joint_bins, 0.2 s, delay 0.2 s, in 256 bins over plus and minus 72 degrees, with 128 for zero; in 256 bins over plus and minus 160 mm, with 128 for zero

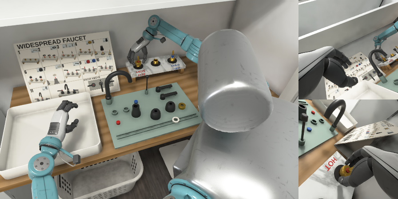R joints 95 37 -60 33 98 -83 -64, 659 -374 94, 0 0 -100, 55 84 0, 40, tips 15 19 124, 22 75 125, 4 75 126. L joints 49 42 -34 98 126 -29 -57, 588 109 148, 35 -78 -52, -37 39 -84, 40, tips 15 -19 124, 21 -75 125, 4 -74 125. Torso joints 229. Base. Camera 81 375 709, 40 -60 -69, -82 -57 2

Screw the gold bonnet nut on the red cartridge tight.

128 128 128 128 128 128 128 80 128 131 128 128 125 128 128 125 128 128 128 128 128 128 128 128 107 128 128 128 128 128 128 128 128 128 128 128 128 128
